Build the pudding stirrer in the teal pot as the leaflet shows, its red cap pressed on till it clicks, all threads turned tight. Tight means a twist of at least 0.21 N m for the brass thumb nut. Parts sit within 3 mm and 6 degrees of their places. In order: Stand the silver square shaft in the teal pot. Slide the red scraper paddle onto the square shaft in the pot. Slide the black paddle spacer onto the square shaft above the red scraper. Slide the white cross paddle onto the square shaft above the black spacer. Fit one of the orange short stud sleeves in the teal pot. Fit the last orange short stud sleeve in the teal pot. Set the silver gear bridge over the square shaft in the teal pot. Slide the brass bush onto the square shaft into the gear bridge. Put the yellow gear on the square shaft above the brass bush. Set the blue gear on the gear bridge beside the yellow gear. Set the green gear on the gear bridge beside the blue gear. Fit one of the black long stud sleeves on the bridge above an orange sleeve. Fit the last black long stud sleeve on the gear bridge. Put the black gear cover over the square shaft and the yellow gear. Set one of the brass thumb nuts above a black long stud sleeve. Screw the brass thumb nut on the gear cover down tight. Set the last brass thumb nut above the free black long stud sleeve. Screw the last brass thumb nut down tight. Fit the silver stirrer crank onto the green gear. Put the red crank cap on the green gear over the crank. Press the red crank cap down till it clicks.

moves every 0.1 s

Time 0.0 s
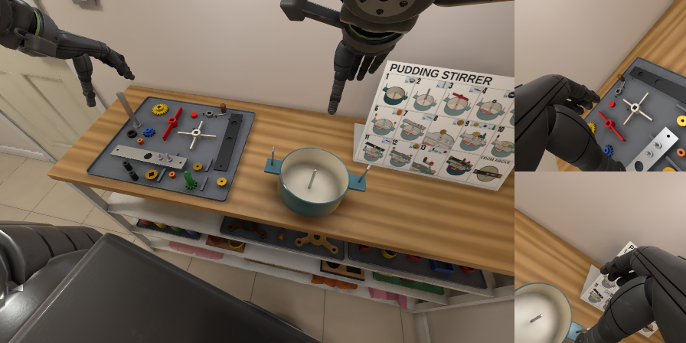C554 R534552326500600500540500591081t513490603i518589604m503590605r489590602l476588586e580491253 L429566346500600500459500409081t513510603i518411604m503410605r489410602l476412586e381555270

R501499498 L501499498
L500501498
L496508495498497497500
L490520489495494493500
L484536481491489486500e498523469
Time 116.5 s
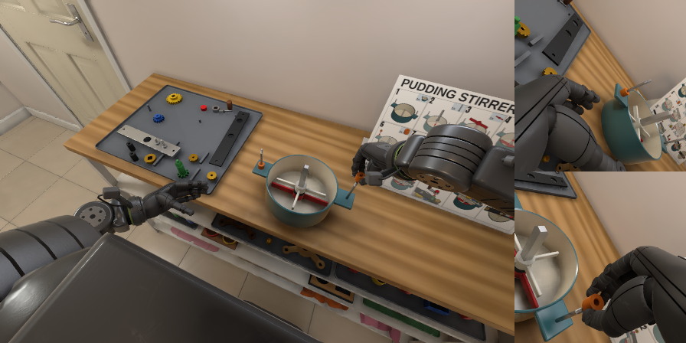C554 R558601318501600501490500599011t513526604i520549606m505548605r491536548l481535543e620558247 L467614312599503488490464407081t513510603i518411604m503410605r489410602l476412586e418607220

R500506498501500500500
R500502499
hold
hold
hold
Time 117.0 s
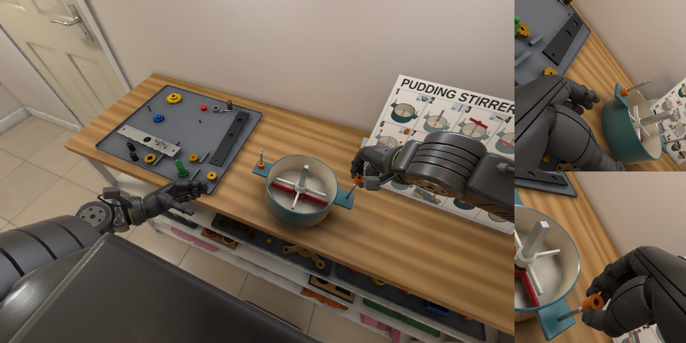C554 R558602318501600501490499599011t513526604i520549606m505548605r491536548l481535543e620559246 L467614312599503488490464407081t513510603i518411604m503410605r489410602l476412586e418607220

hold
hold
R499499499
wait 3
R500501499
R501502499
R501504499
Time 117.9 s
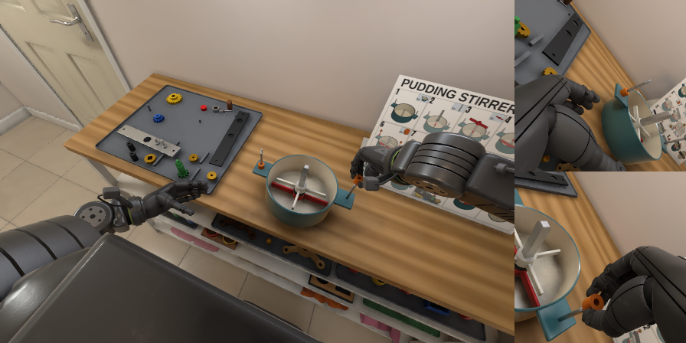C554 R558603318500600501490499599011t513526604i520549606m505548605r491536548l481535543e620559246 L467614312599503488490464407081t513510603i518411604m503410605r489410602l476412586e418607220

R500504499
R500505499
R500505499
hold
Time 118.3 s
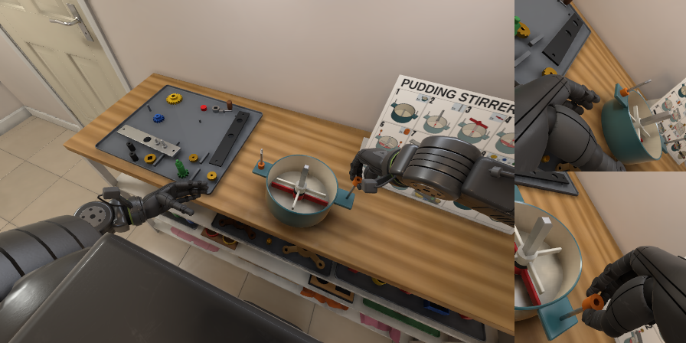C554 R558605318501600501490499599011t513526604i520549606m505548605r491536548l481535543e620560246 L467614312599503488490464407081t513510603i518411604m503410605r489410602l476412586e418607220

hold
hold
hold
R499505498501500501500
R499512498502500502500
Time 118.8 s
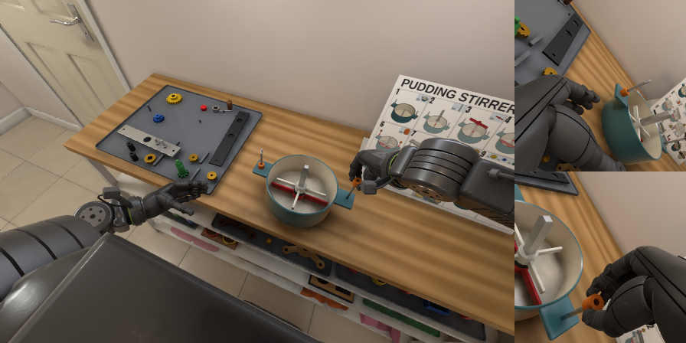C554 R558606317500600502490498599011t513526604i520549606m505548605r491536548l481535543e620561246 L467614312599503488490464407081t513510603i518411604m503410605r489410602l476412586e418607220

R499522498
R500530499
R500535499
R500535499
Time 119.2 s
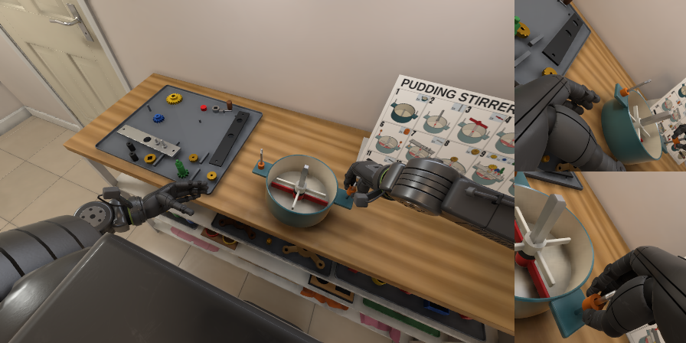C554 R558616317499600503490497599011t513526604i520549606m505548605r491536548l481535543e619566245 L467614312599503488490464407081t513510603i518411604m503410605r489410602l476412586e418607220

R499526499
R500515499
hold
hold
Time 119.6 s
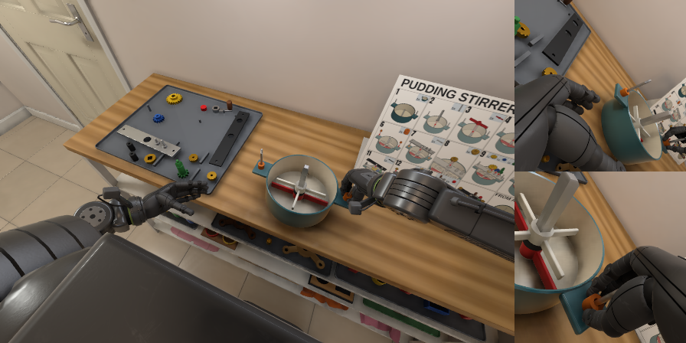C554 R558622318499600503490497599011t513526604i520549606m505548605r491536548l481535543e619570244 L467614312599503488490464407081t513510603i518411604m503410605r489410602l476412586e418607220

Rt500507499l501500500
hold
hold
Rt500505498i499496498
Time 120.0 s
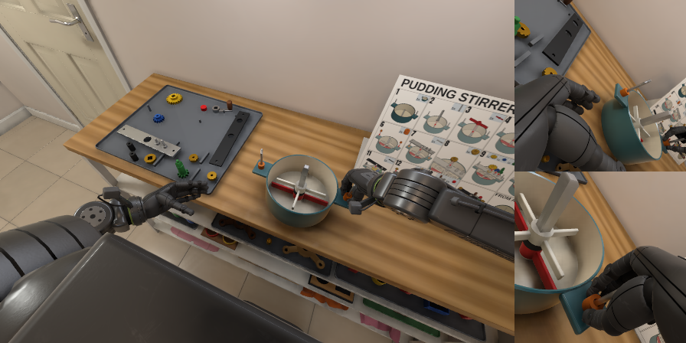C554 R558621318499600503490497599011t512526605i520549606m505549605r491536548l482535543e619570244 L467614312599503488490464407081t513510603i518411604m503410605r489410602l476412586e418607220

Rt500502500i500499500m500499500
Rt500499500i500501500m500501500
Rt500499500i500501500m500502500
Rt500498500i500502500m500502500
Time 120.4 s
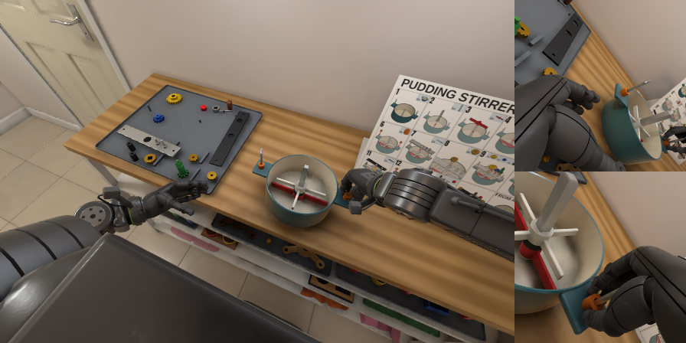C554 R558622318499600503490497599013t512525604i521551606m505550606r491536548l482535543e619570244 L467614312599503488490464407081t513510603i518411604m503410605r489410602l476412586e418607220

Rt500497500i500502500m500502500
Rt500493500i500507500m500507500r500499501l500500501
Rt501488500i499511500m500511500r500499504l500500502
Rt501488500i499509500m500509500r500500503l500499502
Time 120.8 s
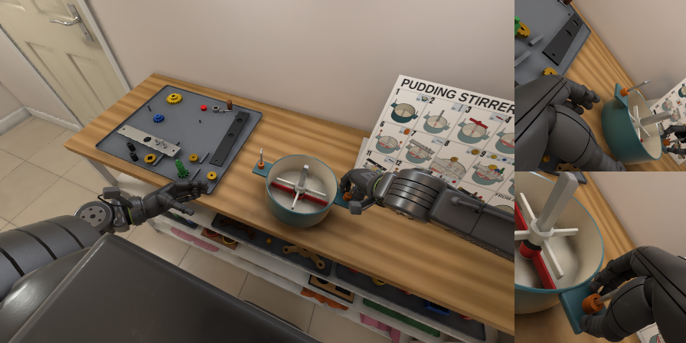C554 R558622318499600503490497599030t513517604i520560606m505559606r491535551l482534545e619570244 L467614312599503488490464407081t513510603i518411604m503410605r489410602l476412586e418607220

Rt500490500i500504500r500500503l501498503
Rl501498503
Rt500499500r500500502
R499497499t500505500e501496501
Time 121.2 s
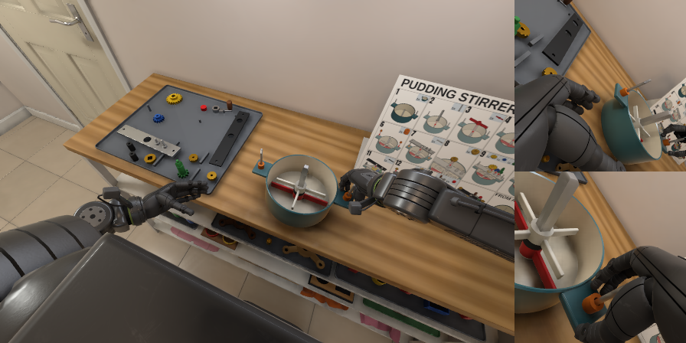C554 R558622318499600503490497599039t513510604i520562606m505562606r491535553l482532548e619570244 L467614312599503488490464407081t513510603i518411604m503410605r489410602l476412586e418607220

R499488499t500507500r500500501l500500501e502490502
R500475499r500500501l500500501
R500462499l500500501
R500455499r500499501
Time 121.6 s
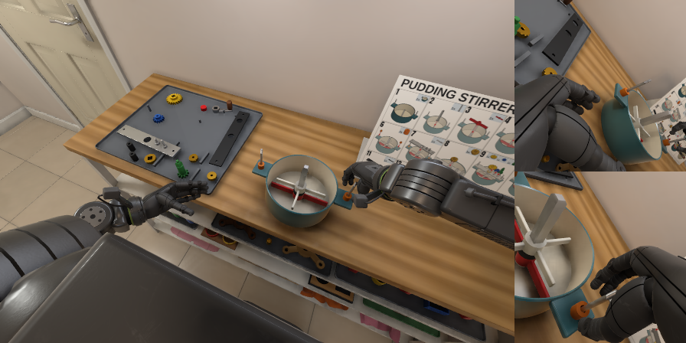C554 R558613317499600503490497599033t513516604i520562606m505562606r491535554l482532549e619566245 L467615312599503488490464407081t513510603i518411604m503410605r489410602l476412586e418607220

R500454499l500501501
R500457499
R500471499r500499501
R499485499
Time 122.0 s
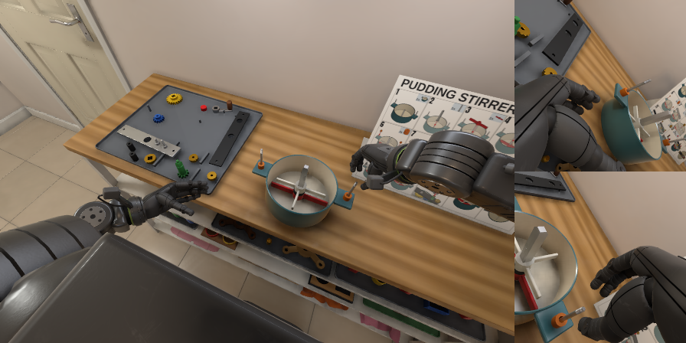C554 R558600317499600503490497599033t513517604i520562606m505562606r492534556l482533550e621559245 L467615312599503488490464407081t513510603i518411604m503410605r489410602l476412586e418607220

hold
hold
hold
hold
B499503499
